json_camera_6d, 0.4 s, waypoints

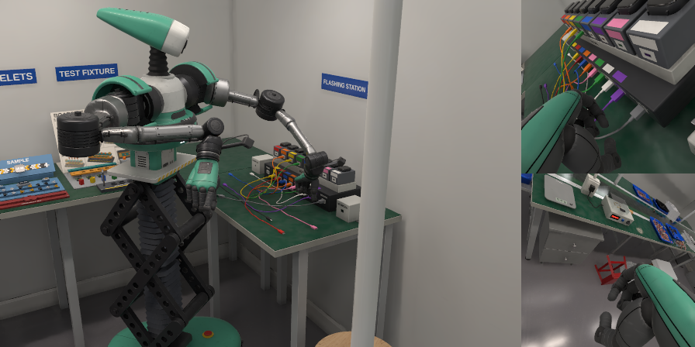R -128 104 1286, 0 95 32, -11 32 -94, 8, tips 18 30 107, 18 64 108, 6 44 74, -10 40 66, -21 39 60. L 190 98 1898, 5 93 36, 26 34 -90, 7, tips 17 -31 106, 18 -63 108, 7 -43 74, -10 -40 66, -22 -39 60. Base. Camera 763, 0 -95 -32
{"right": {"position": [-0.128, 0.104, 1.286], "rotation": [0.993, 0.037, -0.109, -0.115, 0.318, -0.941], "gripper": 0.008, "thumb": [0.018, 0.030, 0.107], "index": [0.018, 0.064, 0.108], "middle": [0.006, 0.044, 0.074], "ring": [-0.010, 0.040, 0.066], "little": [-0.021, 0.039, 0.060]}, "left": {"position": [0.190, 0.098, 1.898], "rotation": [0.964, -0.141, 0.227, 0.262, 0.336, -0.905], "gripper": 0.007, "thumb": [0.017, -0.031, 0.106], "index": [0.018, -0.063, 0.108], "middle": [0.007, -0.043, 0.074], "ring": [-0.010, -0.040, 0.066], "little": [-0.022, -0.039, 0.060]}, "base": [0.000, 0.000, 0.000]}

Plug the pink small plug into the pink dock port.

{"right": {"position": [-0.128, 0.104, 1.286], "rotation": [0.993, 0.037, -0.109, -0.115, 0.318, -0.941], "gripper": 0.008, "thumb": [0.018, 0.030, 0.107], "index": [0.017, 0.063, 0.108], "middle": [0.006, 0.044, 0.074], "ring": [-0.010, 0.040, 0.066], "little": [-0.021, 0.039, 0.060]}, "left": {"position": [0.177, 0.115, 1.841], "rotation": [0.979, 0.034, -0.202, -0.201, 0.343, -0.918], "gripper": 0.007, "thumb": [0.018, -0.031, 0.107], "index": [0.018, -0.063, 0.108], "middle": [0.007, -0.043, 0.074], "ring": [-0.010, -0.040, 0.065], "little": [-0.022, -0.039, 0.060]}, "base": [0.000, 0.000, 0.000]}
